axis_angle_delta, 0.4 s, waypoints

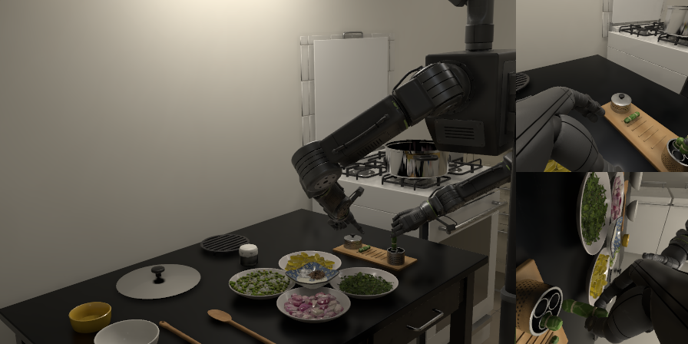R 340 -159 110, 76 -15 -64, 19 98 0, 4, tips 13 27 104, 13 51 105, 6 37 57, -8 34 51, -18 34 45. L 416 -29 159, -28 -59 -75, -90 43 0, 72, tips 12 3 105, 20 -81 105, 5 -82 105, -8 -34 55, -18 -33 50. Base. Camera -425 1407 728, 63 -74 -23, -77 -64 -4

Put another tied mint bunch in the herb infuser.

right position: 0.0 0.0 -3.1; rotation: -0.18 0.83 -0.53 0.1; gripper: 0.0; thumb: 0.0 0.5 -0.1; index: 0.1 -0.5 -0.2; middle: 0.0 0.0 0.0; ring: 0.0 0.0 0.0; little: 0.0 0.0 0.0
left position: 0.0 0.0 0.0; gripper: 7.2; thumb: 0.0 0.0 0.0; index: 0.0 0.1 0.0; middle: 0.0 -0.1 0.0; ring: 0.0 0.0 0.0; little: 0.0 0.0 0.0
base: 0.0 0.0 0.0
